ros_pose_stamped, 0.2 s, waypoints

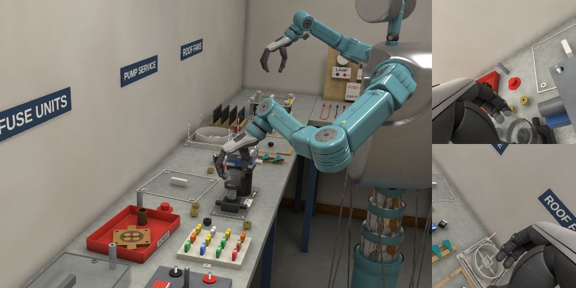R 473 -339 345, 0 0 -100, 97 26 0, 36, tips 14 21 124, 24 72 125, 6 73 125. L 485 294 126, -1 2 -100, -90 -43 0, 41, tips 15 -19 125, 24 -74 125, 6 -75 126. Base. Camera 190 1695 699, 23 -92 -32, -97 -26 4
right_pose: {position: {x: 0.4731, y: -0.3391, z: 0.3450}, orientation: {x: 0.609, y: 0.793, z: 0.001, w: 0.003}}
right_gripper: {position: 0.0361}
right_thumb: {thumb_x: 0.0145, thumb_y: 0.0215, thumb_z: 0.1241}
right_index: {index_x: 0.0238, index_y: 0.0725, index_z: 0.1251}
right_middle: {middle_x: 0.0063, middle_y: 0.0727, middle_z: 0.1253}
left_pose: {position: {x: 0.4855, y: 0.2941, z: 0.1258}, orientation: {x: -0.844, y: 0.535, z: 0.009, w: 0.004}}
left_gripper: {position: 0.0407}
left_thumb: {thumb_x: 0.0151, thumb_y: -0.0187, thumb_z: 0.1246}
left_index: {index_x: 0.0241, index_y: -0.0740, index_z: 0.1254}
left_middle: {middle_x: 0.0060, middle_y: -0.0747, middle_z: 0.1258}
base: {forward: 0.0000, left: 0.0000, turn_left: 0.000}

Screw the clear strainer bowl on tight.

right_pose: {position: {x: 0.4730, y: -0.3391, z: 0.3450}, orientation: {x: 0.609, y: 0.793, z: 0.001, w: 0.003}}
right_gripper: {position: 0.0360}
right_thumb: {thumb_x: 0.0146, thumb_y: 0.0212, thumb_z: 0.1241}
right_middle: {middle_x: 0.0063, middle_y: 0.0728, middle_z: 0.1253}
left_pose: {position: {x: 0.4854, y: 0.2940, z: 0.1206}, orientation: {x: -0.845, y: 0.535, z: 0.009, w: 0.004}}
left_gripper: {position: 0.0258}
left_thumb: {thumb_x: 0.0168, thumb_y: -0.0377, thumb_z: 0.1206}
left_index: {index_x: 0.0227, index_y: -0.0647, index_z: 0.1233}
left_middle: {middle_x: 0.0058, middle_y: -0.0660, middle_z: 0.1234}
